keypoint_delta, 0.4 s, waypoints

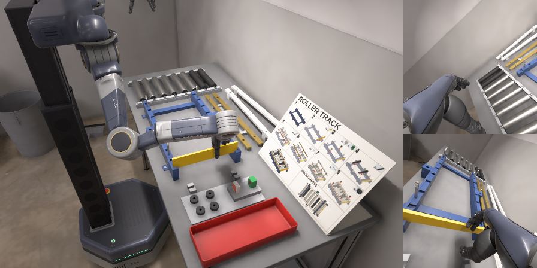R 49 669 770, -3 100 3, 0 -3 100, 42, tips 15 18 125, 24 76 126, 6 76 125, -10 41 66, -21 39 59. L -304 354 1489, 0 100 0, -93 0 -36, 96, tips 15 12 123, 21 -106 124, 4 -106 125, -13 -107 122, -28 -104 102. Base. Camera 794, -1 61 79, 100 1 0

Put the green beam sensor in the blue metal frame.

R546502468476500504530502492t500500500i500500500m500500500r500500500l500500500 L500500500500500500500500500 B500500500
